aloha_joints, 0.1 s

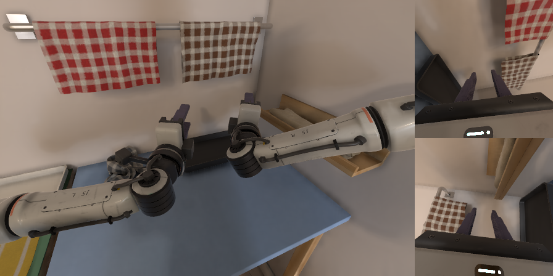R joints 109 16 -126 96 10 -83 34, 703 -126 211, 98 -19 6, 6 3 -100, 45. L joints 69 31 -81 115 -19 -76 -6, 628 62 204, 99 -10 6, -6 -2 100, 45. Torso joints 196. Base. Head 0 32. Camera 160 0 427, 85 0 -53, 0 -100 0
[1.210, 0.534, -1.416, 1.999, -0.335, -1.321, -0.113, 0.35, 1.901, 0.282, -2.202, 1.677, 0.170, -1.455, 0.592, 0.35, 0.196, 0.000, 0.000, 0.000, 0.000, 0.559]

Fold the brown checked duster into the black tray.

[1.201, 0.523, -1.459, 1.929, -0.490, -1.270, -0.080, 0.35, 1.820, 0.276, -2.177, 1.602, 0.023, -1.493, 0.658, 0.35, 0.197, 0.000, 0.000, 0.000, 0.000, 0.560]
